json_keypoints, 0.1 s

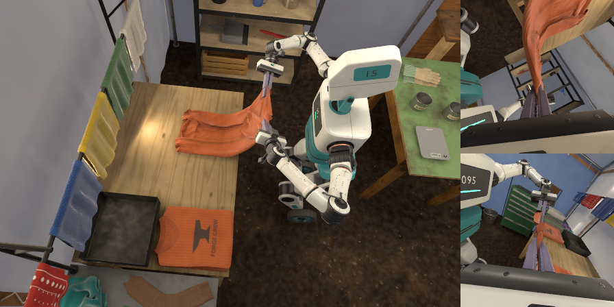R 393 -96 1096, 8 95 -31, 94 3 33, 5. L 390 66 1098, 12 -89 -44, 95 -3 32, 4. Base. Camera 557 864 2304, -1 -46 -89, -100 -8 6
{"right": {"points": [384.4, -210.3, 1132.8, 381.9, -96.8, 1092.1, 405.0, -96.0, 1100.2]}, "left": {"points": [375.6, 172.8, 1150.4, 401.7, 65.7, 1101.5, 378.6, 66.4, 1093.6]}, "base": [0.0, 0.0, 0.000]}

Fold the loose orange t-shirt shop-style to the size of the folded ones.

{"right": {"points": [400.6, -210.6, 1145.1, 394.5, -97.0, 1104.6, 420.1, -96.2, 1111.8]}, "left": {"points": [393.2, 173.5, 1163.5, 417.2, 66.4, 1113.2, 391.6, 67.2, 1106.2]}, "base": [0.1, 0.0, 0.000]}
